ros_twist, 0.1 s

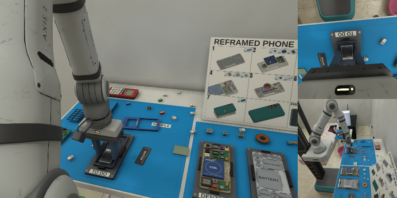R 406 116 27, 0 0 -100, -2 100 0, 41. Camera 0 -168 518, 80 27 -54, 29 -96 -6

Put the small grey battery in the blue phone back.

twist: {linear: {x: -0.001, y: -0.007, z: 0.020}, angular: {x: 0.00, y: 0.00, z: 0.00}}
gripper: {position: 0.050}
